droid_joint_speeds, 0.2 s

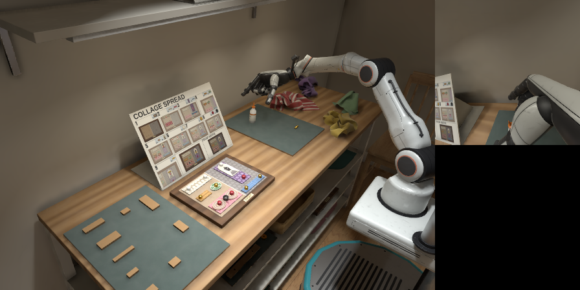R joints 26 45 65 45 78 -56, 802 -83 146, 0 81 -59, 100 -1 -1, 85, tips 21 -7 177, 21 136 180, 9 62 106, -14 58 94, -30 55 85. Torso joints 379. Base. Camera 9 1129 790, 54 -64 -54, -75 -66 3

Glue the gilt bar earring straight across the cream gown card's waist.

[0.02, -0.18, 0.22, -0.09, -0.13, -0.09, 0.48, 0.000, 0.027, -0.001, 0.000, -0.022, 0.001, 0.000, 0.000, 0.000, 0.000, 0.000, 0.000, 0.000, 0.000, 0.000, 0.000, 0.000, 0.000, 0.00]
